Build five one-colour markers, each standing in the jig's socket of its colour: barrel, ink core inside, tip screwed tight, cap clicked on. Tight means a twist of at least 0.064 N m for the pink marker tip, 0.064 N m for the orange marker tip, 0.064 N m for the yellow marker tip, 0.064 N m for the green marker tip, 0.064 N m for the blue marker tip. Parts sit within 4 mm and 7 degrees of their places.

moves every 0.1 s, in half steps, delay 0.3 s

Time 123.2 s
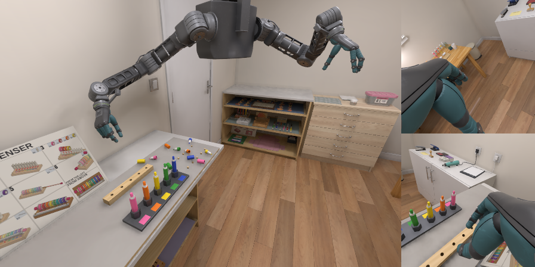C526 R407586427541591501505499400020t515522624i515572625m507544574r490540566e428521525 L650522460500600500444500583096t515512623i521394624m504394625r487393622e666515557

R500502500
hold
B497505500
B491515500
R501502504 B483530500
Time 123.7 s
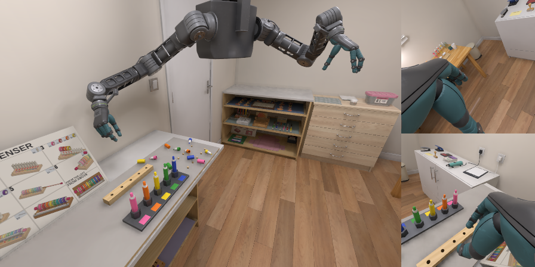C526 R407586428541591502506499400020t515522624i515572625m507544574r490540566e428521524 L650522460500600500444500583096t515512623i521394624m504394625r487393622e666514557

B477542500
B472550500
B471552500
R500500500500498500500 B473549500
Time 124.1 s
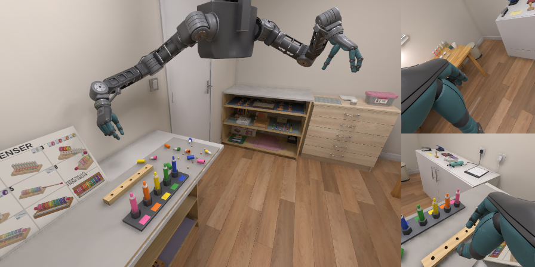C526 R410586436541591502506499400020t515522624i515572625m507544574r490540566e433521535 L654522468499600500444500583096t515512623i521394624m504394625r487393622e671514568

R501500499 B477541500
R497498497500500500500 B483529500
B491515500
hold
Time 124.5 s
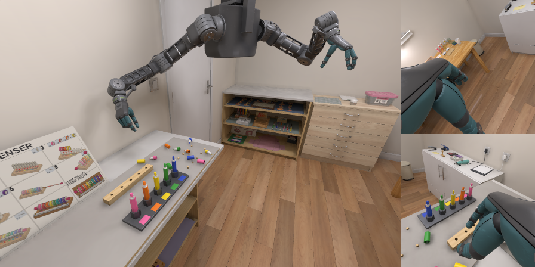C526 R421586457541591502507500400020t515522624i515572625m507544574r490540566e444521555 L665522489500600500444500583096t515512623i521394624m504394625r487393622e681514588

hold
hold
R501500501
hold
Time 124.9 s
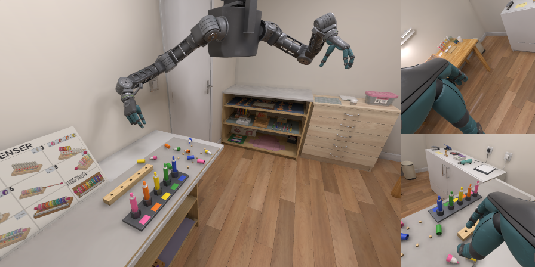C526 R424586463541591502506499400020t515522624i515572625m507544574r490540566e445521559 L667522495499600500444500583096t515512623i521394624m504394625r487393622e683514592

hold
R500518500
R500538500
R501566499
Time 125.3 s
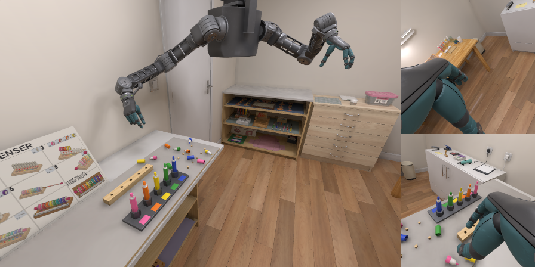C526 R424586463541591502506500400020t515522624i515572625m507544574r490540566e445521559 L667522495500600500444500583096t515512623i521394624m504394625r487393622e683514592

R501586499
R501602499
R501606499
R500596497
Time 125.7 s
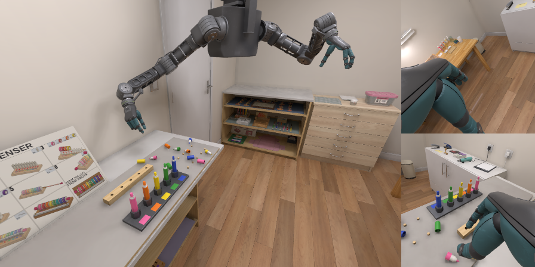C526 R424598463541591502506500400020t515522624i515572625m507544574r490540566e448526555 L667522495500600500444500583096t515512623i521394624m504394625r487393622e683514592

R500578500
R500556500
R500538500501500501500
R499520499
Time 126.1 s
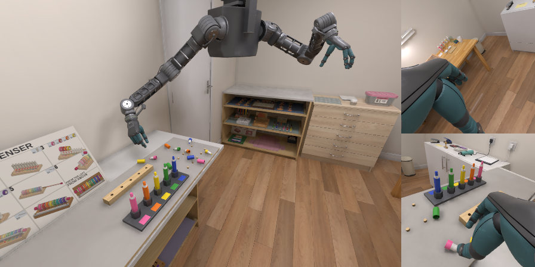C526 R424617463542591502506499400020t515522624i515572625m507544574r490540566e453533543 L667522495500600500444500583096t515512623i521394624m504394625r487393622e683514592

hold
hold
hold
R510508498
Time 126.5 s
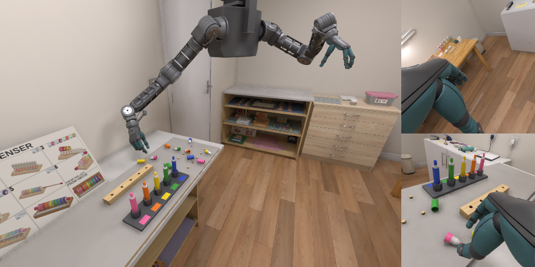C526 R424623463541591503507500400020t515522624i515572625m507544574r490540566e454535539 L667522495500600500444500583096t515512623i521394624m504394625r487393622e683514592

R523518497
R538530493
R544536493
R538540493
R527542496500502500500
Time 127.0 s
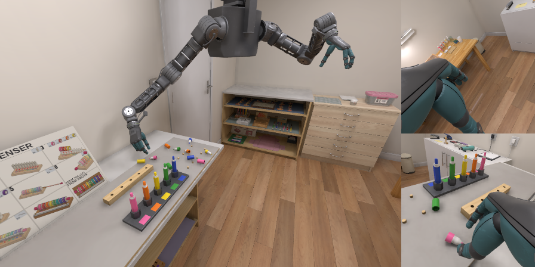C526 R427625463541591503506500400020t515522624i515572625m507544574r490540566e456537539 L667522495500600500444500583096t515512623i521394624m504394625r487393622e683514592

R514534497
R504524499
R497512500
hold
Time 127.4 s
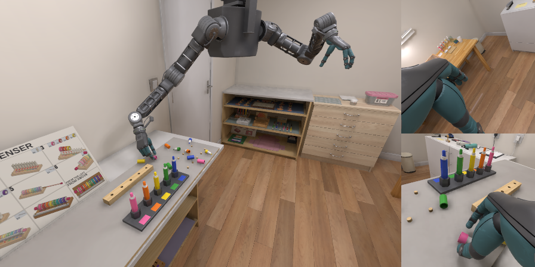C526 R434633461541591502506500400020t515522624i515572625m507544574r490540566e460540536 L667522495500600500444500583096t515512623i521394624m504394625r487393622e683514592

Rt498501500
Rt497501500
Rt498505500i500495500
R501500504
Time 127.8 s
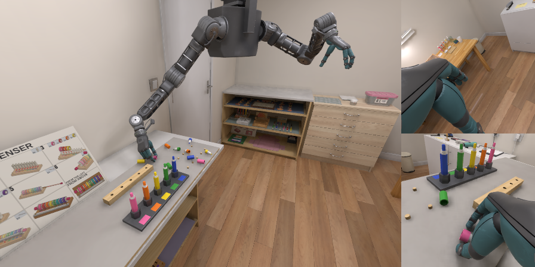C526 R434635461541591502506500400021t517522624i515572625m507544574r490540566e460540534 L667522495499600500444500583096t515512623i521394624m504394625r487393622e683514592

R500496506
R500496503499500499500t498506500i500495500
R500498500t499505500i500495500
Rt500505500i500495500
Rt500505500i500495500
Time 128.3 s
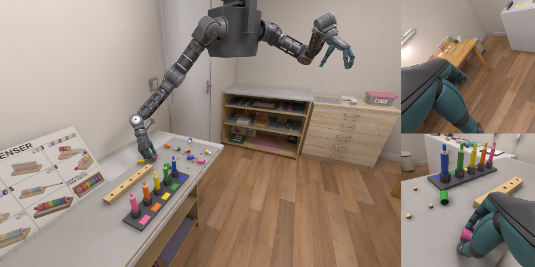C526 R434635462541591503506500400015t516526625i515567625m507544574r490540566e460540535 L667522495500600500444500583096t515512623i521394624m504394625r487393622e683514592

Rt500501500i500499500
Rt500505498i501494498m500500499
R499500501t501510497i502490497m500500497r500500497
R499498501t501514496i502487496
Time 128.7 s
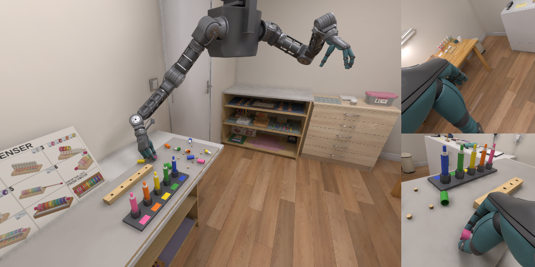C526 R434635462542591502506500400008t515530625i515563626m507544574r490540566e460540535 L667522495500600500444500583096t515512623i521394624m504394625r487393622e683514592

R500484500m500500497r500500497
R501466499501500501500m500500497r500500497e485490541
R506444497501502507500m500500497e479482569
R511428494500504514500m500500497r500500497e477472586
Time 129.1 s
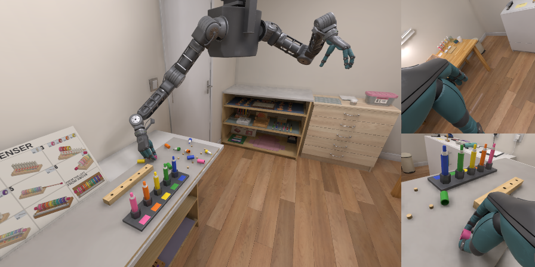C526 R434634462542591502506500400007t515531624i516562625m507544572r490540563e460540537 L667522495500600500444500583096t515512623i521394624m504394625r487393622e683514592

R523420491499508524500
R530420487499510533500m500500497r500501497
R535426481499512535500
R539438480500512537500m500500497r500501498
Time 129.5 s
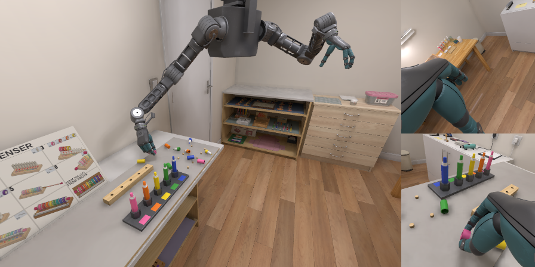C526 R435622461535594502504501400007t515531624i516562625m507544568r490540560e455534553 L667522495499600500444500583096t515512623i521394624m504394625r487393622e683514592

R541446478500510537500
R541456478502510538500m500501497r500501499
R539466477502514541500
R539472474505516544500
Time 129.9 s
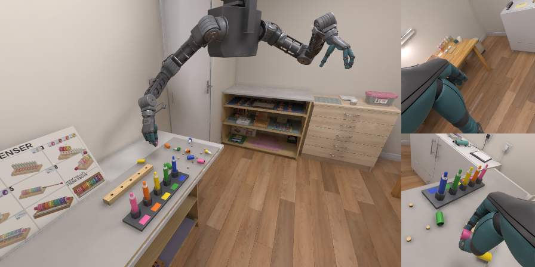C526 R441609458509600501496501400007t515531624i516562625m507544565r490541557e451526563 L667522495499600500444500583096t515512623i521394624m504394625r487393622e683514592

R542480471508516549500
R546486467509516556500
R553494466512518562500
R556500463515520565500
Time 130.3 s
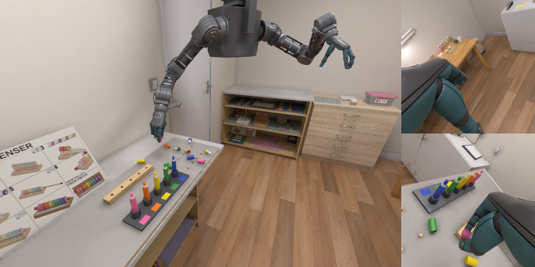C526 R448602453481598503486501401007t515531624i516562625m507545563r490542556e462538563 L667522495500600500444500583096t515512623i521394624m504394625r487393622e683514592

R559506460519520566500
R559508457520520565500
R556506457520518559500
R552506461520516554500
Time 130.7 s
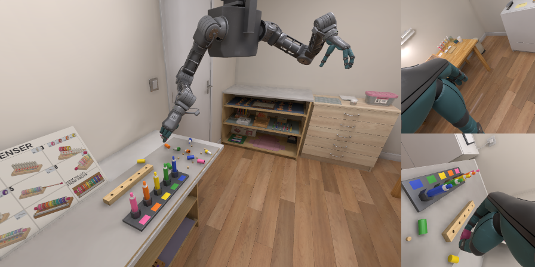C526 R458600446443581516473500404007t515531624i516562625m507545563r490542556e478550548 L667522495500600500444500583096t515512623i521394624m504394625r487393622e683514592

R545506466517514545500
R539506471514510534500
R529504479512508525500
R521504484509506517500
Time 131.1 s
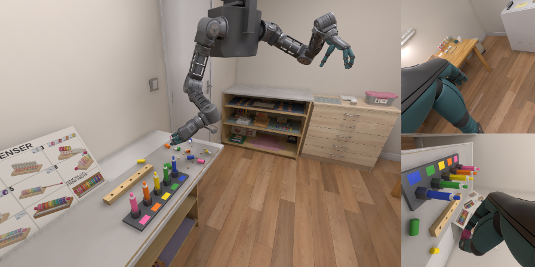C526 R468600439420549534461500408007t515531624i516562625m507545563r490542556e491554526 L667522495500600500444500583096t515512623i521394624m504394625r487393622e683514592

R513502490504504510500
hold
hold
hold
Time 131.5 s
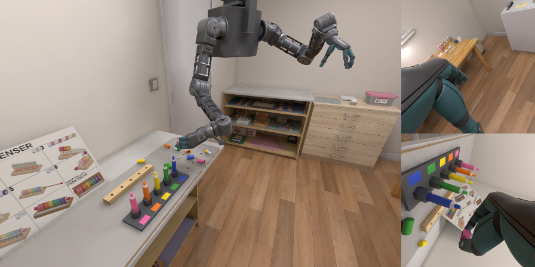C526 R474600435415532542456500410007t515531624i516562625m507545563r490542556e498553516 L667522495500600500444500583096t515512623i521394624m504394625r487393622e683514592

hold
B502497500
B506489500
B512479500
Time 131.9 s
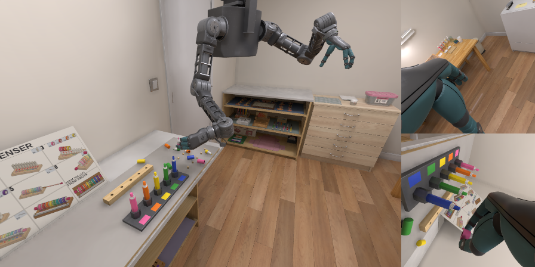C526 R474600434415531542456500410007t515531624i516562625m507545563r490542556e498553516 L667522495500600500444500583096t515512623i521394624m504394625r487393622e683514592

B518468500
B523458500
B528450500
B531445500
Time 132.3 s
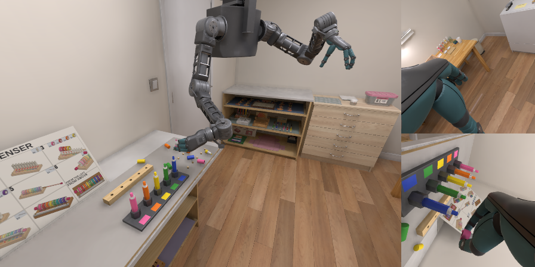C526 R471601427415531542456500410007t515531624i516562625m507545563r490542556e495553509 L664522487500600500444500583096t515512623i521394624m504394625r487393622e679514585

B533442500
B534440500
B533440500
Rt503513496r499501499 B532443500
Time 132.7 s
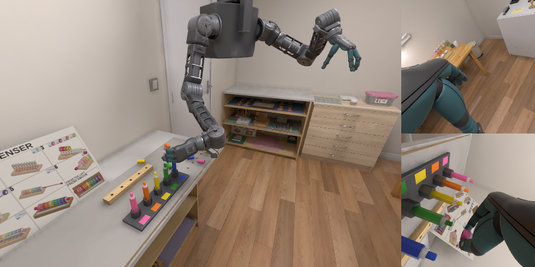C526 R459600404415531542456500410007t515531624i516562625m507545563r490542556e484553486 L652522465499600500444500583096t515512623i521394624m504394625r487393622e668514562

B529448500
B525454500
B521462500
Rt500512497i502487496 B516472500
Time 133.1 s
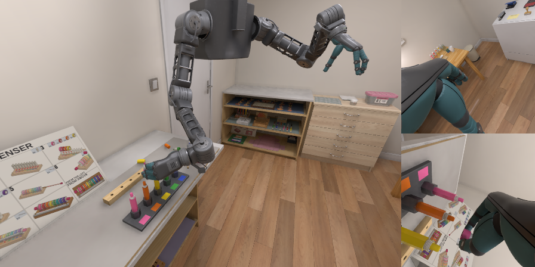C526 R447600380415531542456500410007t516531624i516562625m507545563r489543556e472553462 L641522440500600500444500583096t515512623i521394624m504394625r487393622e656514538

B510483500
hold
hold
hold
